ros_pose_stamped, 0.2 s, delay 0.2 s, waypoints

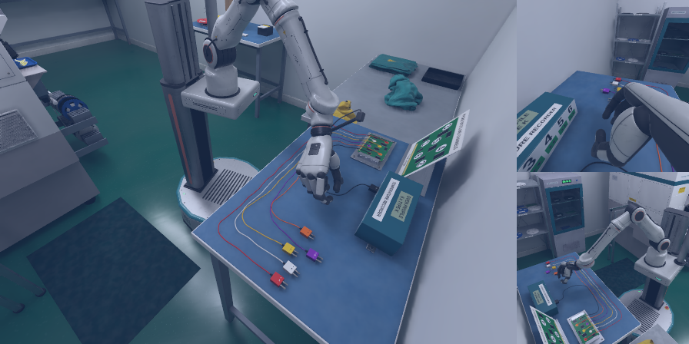R 681 -415 52, 52 -14 -84, -26 -97 0, 14, tips 24 42 155, 25 92 157, 9 62 106, -14 57 94, -30 55 84. Base. Camera 628 -949 615, -25 67 -70, 92 39 3
pose: {position: {x: 0.6807, y: -0.4147, z: 0.0523}, orientation: {x: 0.951, y: -0.126, z: 0.279, w: 0.035}}
gripper: {position: 0.0139}
thumb: {thumb_x: 0.0242, thumb_y: 0.0416, thumb_z: 0.1547}
index: {index_x: 0.0245, index_y: 0.0919, index_z: 0.1566}
middle: {middle_x: 0.0088, middle_y: 0.0618, middle_z: 0.1055}
ring: {ring_x: -0.0137, ring_y: 0.0572, ring_z: 0.0937}
little: {little_x: -0.0300, little_y: 0.0553, little_z: 0.0844}
base: {forward: 0.0000, left: 0.0000, turn_left: 0.000}

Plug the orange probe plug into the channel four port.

pose: {position: {x: 0.6260, y: -0.4941, z: 0.0501}, orientation: {x: 0.952, y: -0.130, z: 0.274, w: 0.037}}
gripper: {position: 0.0138}
thumb: {thumb_x: 0.0243, thumb_y: 0.0417, thumb_z: 0.1547}
index: {index_x: 0.0244, index_y: 0.0908, index_z: 0.1567}
middle: {middle_x: 0.0091, middle_y: 0.0623, middle_z: 0.1052}
ring: {ring_x: -0.0138, ring_y: 0.0572, ring_z: 0.0936}
little: {little_x: -0.0297, little_y: 0.0553, little_z: 0.0846}
base: {forward: -0.0005, left: 0.0001, turn_left: -0.001}
